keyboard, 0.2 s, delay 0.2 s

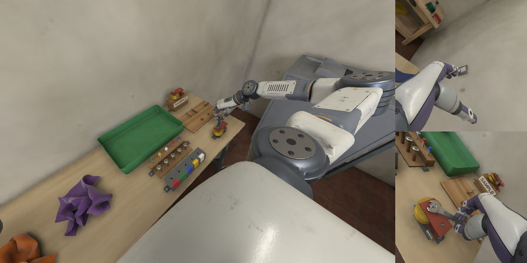R 129 526 532, -7 100 2, -97 -7 24, 8, tips 15 35 124, 24 59 125, 6 58 125, -10 43 56, -22 42 51. L -633 2 -145, -85 -9 52, 52 -29 80, 96, tips 15 12 123, 21 -106 124, 4 -106 125, -13 -107 122, -28 -104 102. Base. Head -47 51. Camera 593, 0 77 63, 100 0 0

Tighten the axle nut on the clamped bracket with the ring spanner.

R> x8
